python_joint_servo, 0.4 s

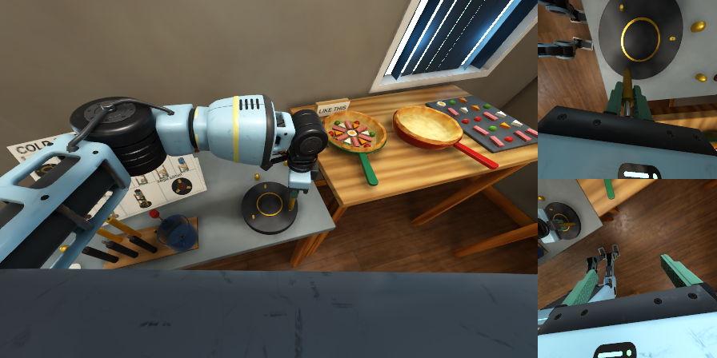R joints 19 123 35 108 -47 104 -145, 335 -369 1268, 0 0 -100, 0 -100 0, 110. L joints 109 1 -98 84 88 -82 168, 448 -70 912, 0 0 -100, 100 -8 0, 17. Torso joints 448. Base. Head 1 54. Camera 163 1 1353, 59 1 -80, 1 -100 0
right.servo_j([0.332, 2.153, 0.610, 1.890, -0.823, 1.819, -2.525])
right.gripper.move(0.110)
left.servo_j([1.897, 0.015, -1.703, 1.463, 1.534, -1.436, 2.940])
left.gripper.move(0.017)
torso.move(0.448)
base.move(0.000, 0.000, 0.000)
head.move(0.009, 0.934)

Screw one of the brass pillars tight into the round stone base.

left.servo_j([1.875, 0.013, -1.716, 1.454, 1.514, -1.422, 2.903])
left.gripper.move(0.013)
